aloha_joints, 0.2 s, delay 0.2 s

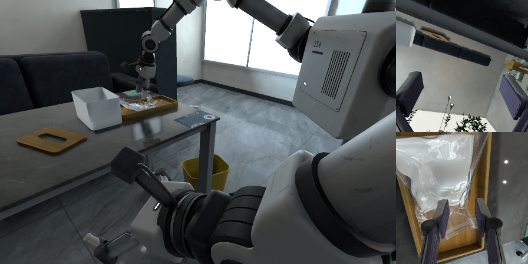R joints 124 10 78 -24 -31 -34, 699 -359 829, 26 -15 -95, 65 -70 29, 35. L joints 133 46 119 113 -38 8, 584 315 850, 76 -52 -39, 45 85 -27, 96. Torso joints 540. Camera 479 547 1096, -3 -89 -45, -100 2 4
[2.320, 0.800, 2.080, 1.969, -0.672, 0.141, 1.00, 2.171, 0.168, 1.370, -0.411, -0.534, -0.591, 0.36, 0.540]

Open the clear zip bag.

[2.322, 0.801, 2.082, 1.969, -0.671, 0.139, 1.00, 2.166, 0.120, 1.386, -0.615, -0.419, -0.371, 0.36, 0.540]
